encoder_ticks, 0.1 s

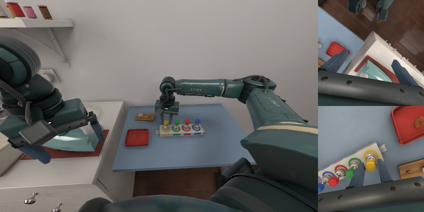R joints 86 58 -91 108 -93 87 -90, 437 -265 87, 0 0 -100, 64 77 0, 32. L joints 104 30 -80 117 -71 100 -91, 343 75 247, 0 0 -100, 0 100 0, 110. Torso joints 353. Base. Camera 106 -41 494, 70 -38 -61, -48 -88 0
3022,2707,1018,3276,984,3037,1019,32,3232,2394,1138,3374,1237,3181,1011,110,353,0,0,2048

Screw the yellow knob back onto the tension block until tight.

3028,2707,1011,3278,985,3035,713,32,3232,2394,1139,3373,1238,3181,1010,110,352,0,0,2048
